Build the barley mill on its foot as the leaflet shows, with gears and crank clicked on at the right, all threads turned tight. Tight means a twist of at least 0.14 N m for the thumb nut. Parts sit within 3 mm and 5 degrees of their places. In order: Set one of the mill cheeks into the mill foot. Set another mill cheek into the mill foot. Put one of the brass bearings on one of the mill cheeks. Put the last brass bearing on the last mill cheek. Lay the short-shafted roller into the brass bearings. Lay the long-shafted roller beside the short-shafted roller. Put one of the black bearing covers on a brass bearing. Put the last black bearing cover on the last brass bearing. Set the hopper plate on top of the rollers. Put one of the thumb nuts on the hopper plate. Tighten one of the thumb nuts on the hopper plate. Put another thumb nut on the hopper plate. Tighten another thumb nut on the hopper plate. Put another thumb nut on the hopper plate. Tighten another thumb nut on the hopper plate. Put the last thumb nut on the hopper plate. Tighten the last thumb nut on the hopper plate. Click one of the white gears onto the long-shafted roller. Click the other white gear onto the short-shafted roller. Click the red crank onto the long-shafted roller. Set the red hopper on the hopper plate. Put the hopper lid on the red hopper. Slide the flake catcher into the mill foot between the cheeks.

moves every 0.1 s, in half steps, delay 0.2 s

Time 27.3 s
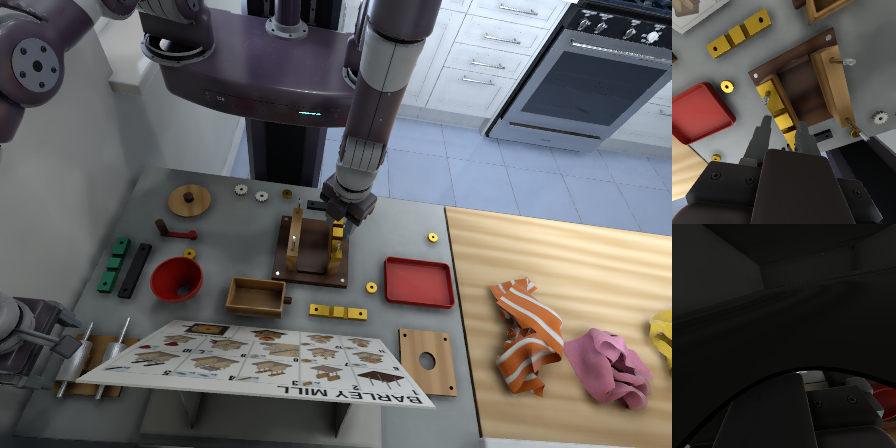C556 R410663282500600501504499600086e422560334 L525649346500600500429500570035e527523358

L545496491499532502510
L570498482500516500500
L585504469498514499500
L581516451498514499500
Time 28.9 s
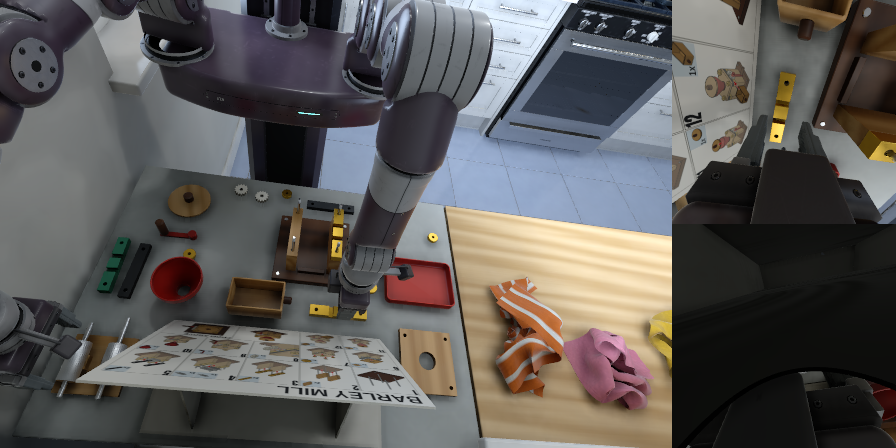C556 R410663282500600501504499600086e422560334 L529667311500600500505500600045e530542328

hold
hold
hold
hold
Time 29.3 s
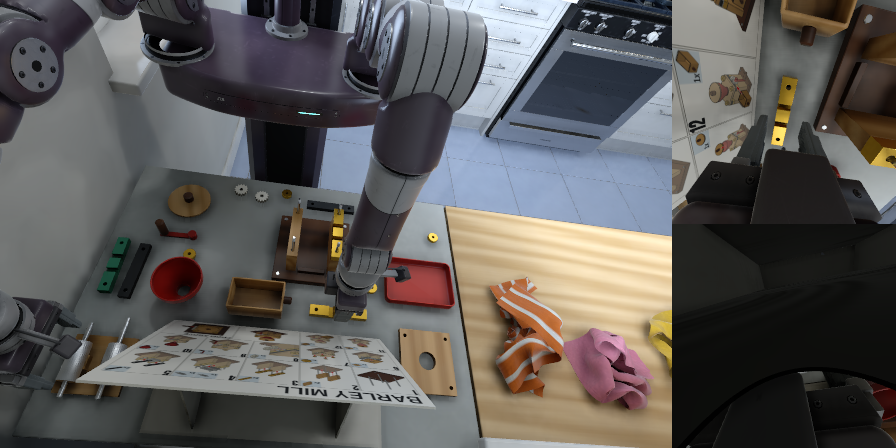C556 R410663282500600501504499600086e422560334 L529667310500600500505500600045e530542328

hold
L500498500
hold
L502498501
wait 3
L500514500
L500532500
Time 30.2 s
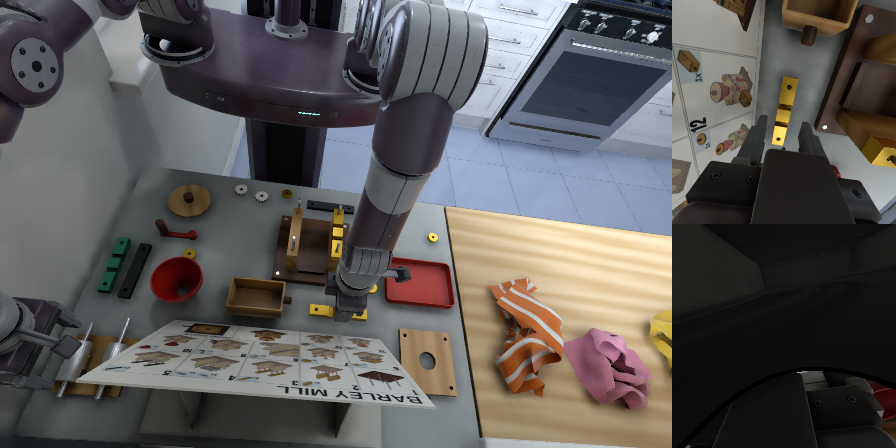C556 R410663282500600501504499600086e422560334 L529667310500600500505500600045e530542328

L500540500
L502538501
L502530501
L501524503
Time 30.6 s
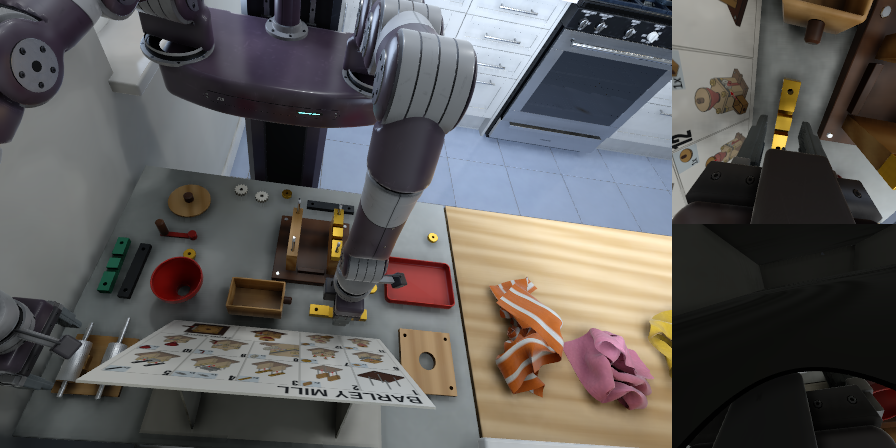C556 R410663282500600501504499600086e422560334 L529674310500600500505500600045e530547327

hold
L499502502
L500498500
L502498501499500502460
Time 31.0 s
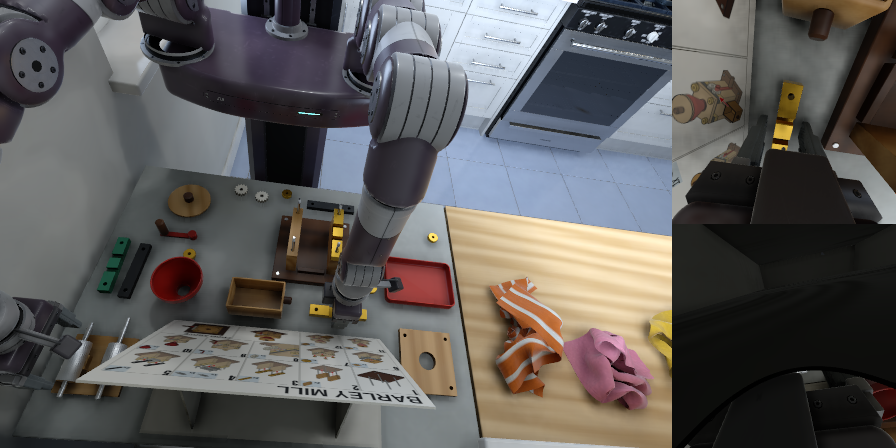C556 R410663282500600501504499600086e422560334 L529678310500600500505500600045e530552325

L502498501499500502460
L501498503500500500469
hold
hold
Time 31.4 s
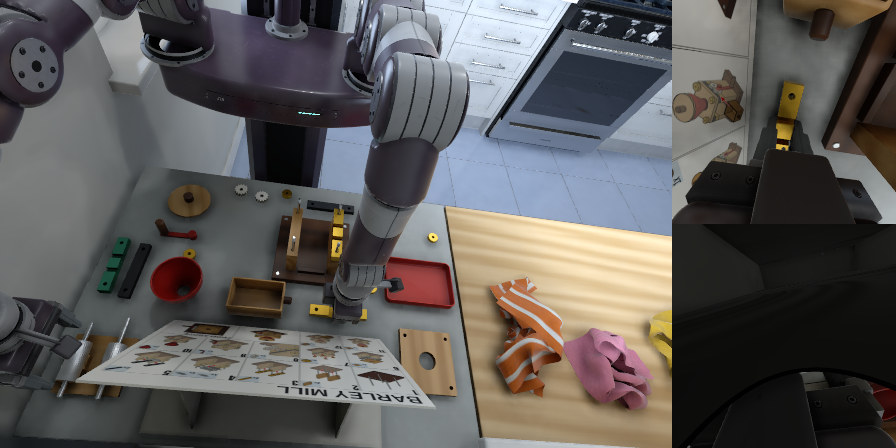C556 R410663282500600501504499600086e422560334 L529678310499600500505500600021e530552325

hold
hold
hold
L499500502
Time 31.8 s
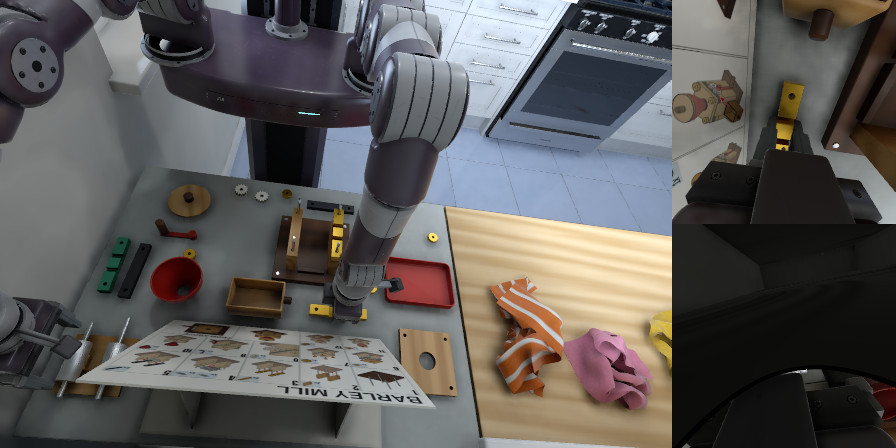C556 R410663282500600501504499600086e422560334 L529678310499600500505500600021e530552325

hold
hold
hold
L501484503
L501468503
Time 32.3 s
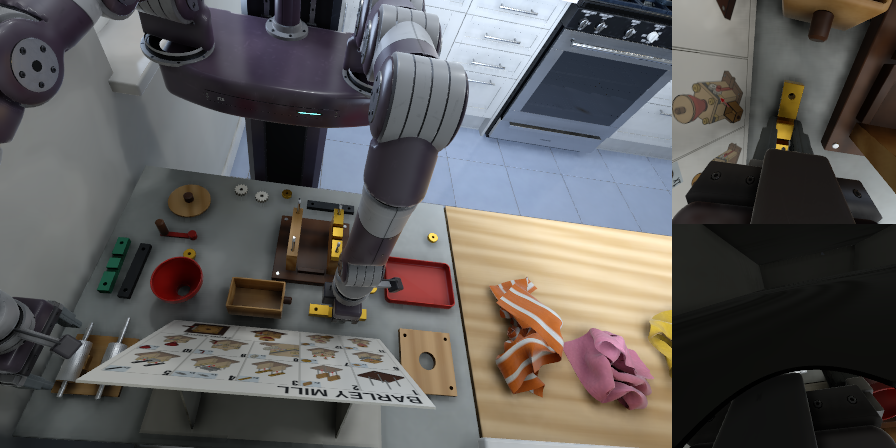C556 R410663282500600501504499600086e422560334 L528678310499600500505500600021e530552325

L502462501
L501468503500492500500
L501480503500454500500
L499492502500412500500
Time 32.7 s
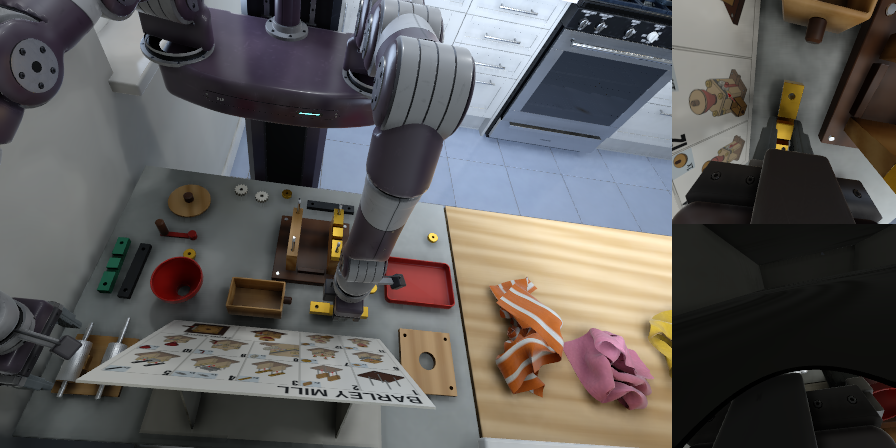C556 R410663282500600501504499600086e422560334 L529673310499600500505500600021e530548326

L500498500500390500500
L497494501500394500500
L489478504500426500500
L476462503499458502500
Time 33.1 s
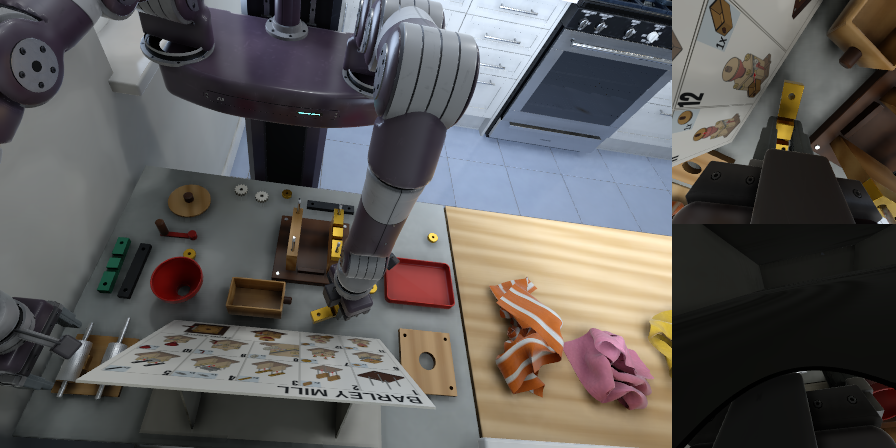C556 R410663282500600501504499600086e422560334 L529671310500600499454500589021e530546327

L462442505499470502500
L451428509502468501500
L445422515502466501500
L443420520500464500500
